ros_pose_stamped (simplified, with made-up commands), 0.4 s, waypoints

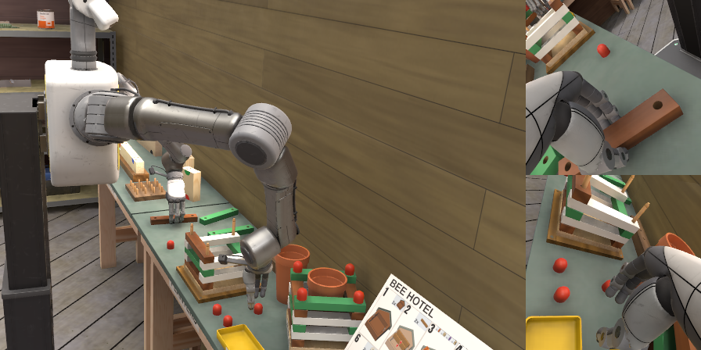R 444 -294 113, 0 0 -100, 42 91 0, 41, tips 14 22 134, 25 79 135, 7 79 135, -11 80 132. L 393 482 17, 0 0 -100, 5 100 0, 27, tips 15 -28 134, 25 -71 136, 7 -71 135, -12 -71 132. Camera -37 -1546 926, 34 88 -33, 94 -34 7
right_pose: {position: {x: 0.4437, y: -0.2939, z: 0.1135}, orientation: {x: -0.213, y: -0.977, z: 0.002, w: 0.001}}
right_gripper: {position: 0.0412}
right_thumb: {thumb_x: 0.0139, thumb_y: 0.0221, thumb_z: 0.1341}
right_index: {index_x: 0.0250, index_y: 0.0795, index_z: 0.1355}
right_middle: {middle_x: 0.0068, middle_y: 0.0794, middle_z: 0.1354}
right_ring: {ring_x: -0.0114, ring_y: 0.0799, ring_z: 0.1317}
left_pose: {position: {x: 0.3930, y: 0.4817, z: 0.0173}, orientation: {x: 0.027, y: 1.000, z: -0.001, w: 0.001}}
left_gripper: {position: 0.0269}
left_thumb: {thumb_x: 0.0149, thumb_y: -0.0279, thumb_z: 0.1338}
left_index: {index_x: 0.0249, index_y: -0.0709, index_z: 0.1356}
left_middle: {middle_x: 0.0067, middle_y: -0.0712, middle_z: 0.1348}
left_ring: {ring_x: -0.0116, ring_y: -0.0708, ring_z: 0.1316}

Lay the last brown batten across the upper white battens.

right_pose: {position: {x: 0.4437, y: -0.2945, z: 0.1133}, orientation: {x: -0.213, y: -0.977, z: 0.002, w: 0.001}}
right_gripper: {position: 0.0413}
right_thumb: {thumb_x: 0.0142, thumb_y: 0.0221, thumb_z: 0.1341}
right_index: {index_x: 0.0250, index_y: 0.0794, index_z: 0.1355}
right_middle: {middle_x: 0.0068, middle_y: 0.0796, middle_z: 0.1354}
left_pose: {position: {x: 0.3954, y: 0.4724, z: 0.0443}, orientation: {x: 0.031, y: 1.000, z: 0.000, w: 0.001}}
left_gripper: {position: 0.0125}
left_thumb: {thumb_x: 0.0159, thumb_y: -0.0490, thumb_z: 0.1278}
left_index: {index_x: 0.0236, index_y: -0.0590, index_z: 0.1324}
left_middle: {middle_x: 0.0065, middle_y: -0.0656, middle_z: 0.1328}
left_ring: {ring_x: -0.0115, ring_y: -0.0676, ring_z: 0.1308}
